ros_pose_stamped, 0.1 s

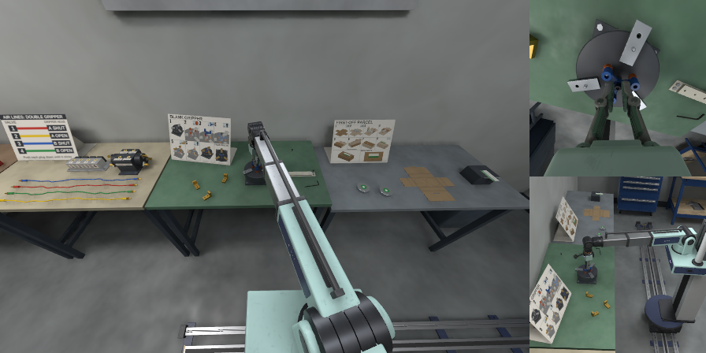R 808 202 114, 0 0 -100, 42 -91 0, 13. Base. Head -1 47. Camera 35 169 821, 68 -1 -73, -2 -100 0
pose: {position: {x: 0.8076, y: 0.2025, z: 0.1138}, orientation: {x: 0.977, y: 0.214, z: -0.001, w: 0.000}}
gripper: {position: 0.0128}
base: {forward: 0.0000, left: 0.0000, turn_left: 0.000}
head: {pan: -0.016, tilt: 0.817}

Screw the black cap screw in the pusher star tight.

pose: {position: {x: 0.8076, y: 0.2025, z: 0.1168}, orientation: {x: 0.977, y: 0.215, z: -0.001, w: 0.000}}
gripper: {position: 0.0226}
base: {forward: 0.0000, left: -0.0001, turn_left: 0.000}
head: {pan: -0.014, tilt: 0.816}
